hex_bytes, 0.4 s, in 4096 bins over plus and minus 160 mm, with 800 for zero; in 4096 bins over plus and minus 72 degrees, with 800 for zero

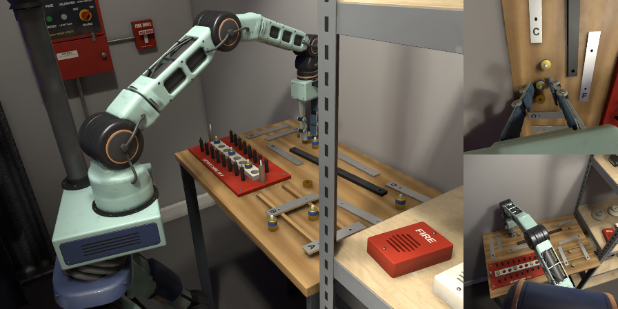R 199 539 1230, 0 100 0, -75 1 -66, 38. Base. Camera 577, -4 44 90, 99 10 0

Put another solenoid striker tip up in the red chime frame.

8008008007FF80080EE82800800800
